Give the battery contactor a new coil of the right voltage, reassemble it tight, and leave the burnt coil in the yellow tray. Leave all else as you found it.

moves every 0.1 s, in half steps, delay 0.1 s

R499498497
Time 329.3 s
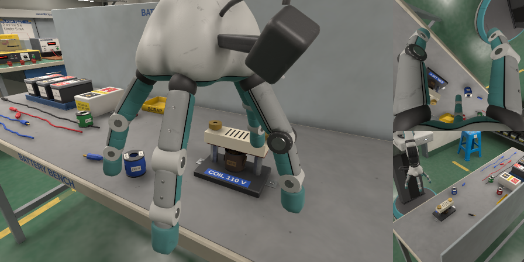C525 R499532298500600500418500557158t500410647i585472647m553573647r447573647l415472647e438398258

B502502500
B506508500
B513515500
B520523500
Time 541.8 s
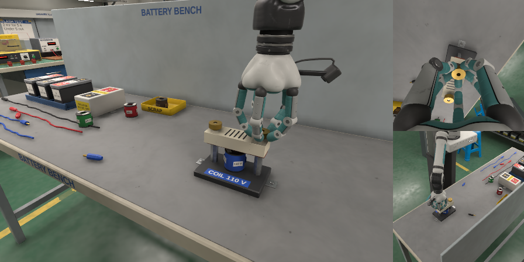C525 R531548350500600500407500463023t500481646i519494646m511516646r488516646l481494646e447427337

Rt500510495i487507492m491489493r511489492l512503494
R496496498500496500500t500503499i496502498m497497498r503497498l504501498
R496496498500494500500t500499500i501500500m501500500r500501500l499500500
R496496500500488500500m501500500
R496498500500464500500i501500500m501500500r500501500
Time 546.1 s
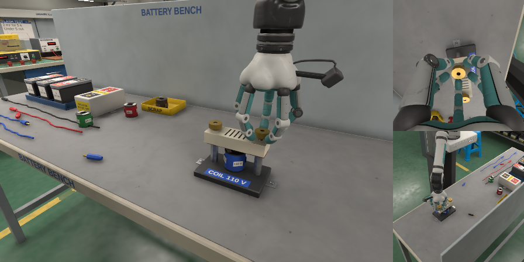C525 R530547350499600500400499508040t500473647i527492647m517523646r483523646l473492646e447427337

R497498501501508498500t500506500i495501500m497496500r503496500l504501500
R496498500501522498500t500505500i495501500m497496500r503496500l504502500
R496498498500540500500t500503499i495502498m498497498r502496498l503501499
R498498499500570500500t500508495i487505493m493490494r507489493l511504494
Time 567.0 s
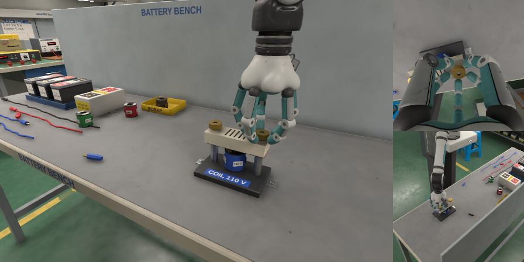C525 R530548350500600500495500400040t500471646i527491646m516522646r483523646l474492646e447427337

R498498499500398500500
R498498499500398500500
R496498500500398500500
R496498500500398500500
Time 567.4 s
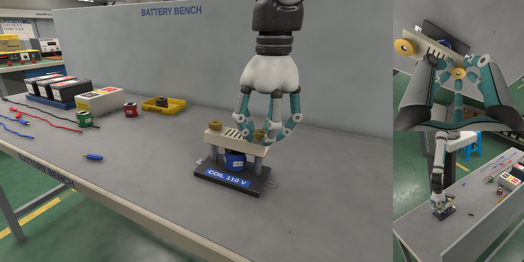C525 R531548350500600500567500426041t500471647i527491646m516523646r483523647l474492646e447427337

R498496499500396500500
R498496499500396500500
R498498499500398500500
R497498501500398500500
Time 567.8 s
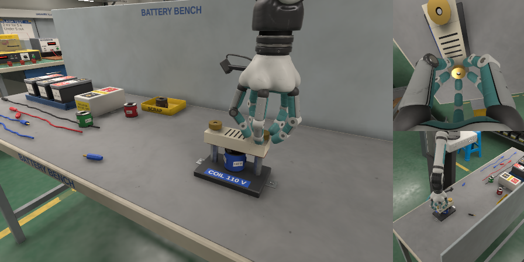C525 R530548350500600500600500496041t500471647i527491646m516523646r483523647l474492646e447427337

R497498501500398500500
R497498501500398500500
R496498498500396500500
R496496498500396500500
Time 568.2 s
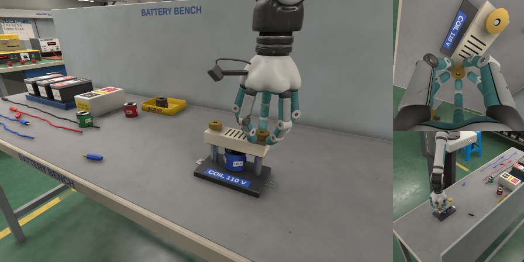C525 R530548350500600500574500567041t500471647i527491646m516523646r483523647l474492646e448427337

R498496499500398500500
R497496501500398500500
R497498501500398500500
R498498499500398500500l499500500
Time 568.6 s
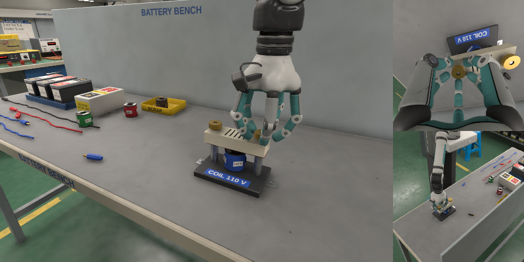C525 R530548350500600500504500600041t500471647i527491646m516523646r483523647l474492646e448427337

R496498498500396500500
R496498498501396498500
R497496501501398498500
R497496501500398500500
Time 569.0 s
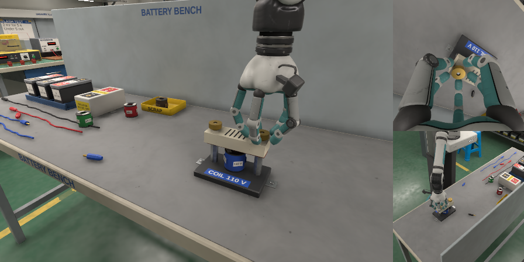C525 R530548350500600500432500573041t500471647i527491646m516523646r483523647l473492646e448427337

R498498499500398500500
R496498498500404500500
R496498498500440500500
hold
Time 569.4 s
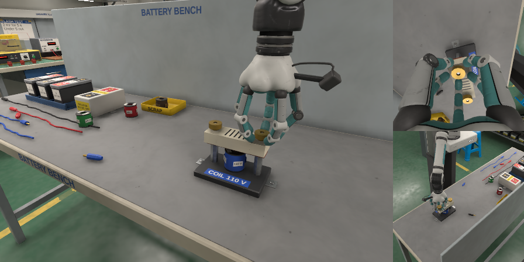C525 R530548350500600500401500510041t500471647i527491646m516523646r483523647l473492646e448427337

hold
R497496501
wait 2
Rt500503500i498501501m498497500r502497500l503501500
R498498499500502500500t500507500i494502501m496495500r504494500l507502500
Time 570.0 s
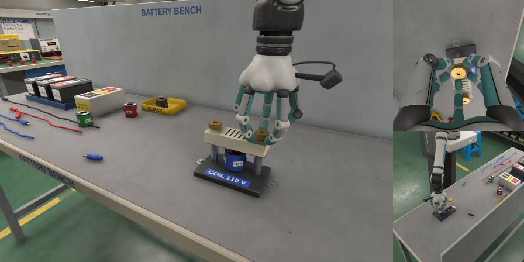C525 R530548350499600500400500507041t500471647i527491646m516523646r483523647l473492646e448427337

R498498499500504500500t500507500i491503500m497496500r503495500l509503500
R498498499500508500500t500505500i494502500m497496500r503495500l505501500
R496498498501522498500t500505500i494502500m497496500r503495500l505501500
R496498500501540498500t500503499i496502498m498497498r503496498l504501498
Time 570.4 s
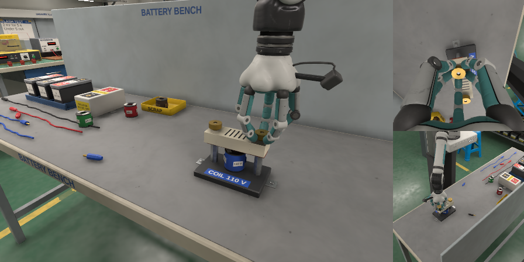C525 R531548350499600500401499511029t500478647i521493647m513518647r487518647l480494647e448428337

R496496500500568500500t500508496i488504493m494491494r507490493l512504493
R497498501500592500500t500513492i481507488m490486490r512484488l519506488
R498496499500602500500t500513492i481508488m489486490l520506488
R496496498500604500500i481509488r511484489l519504489
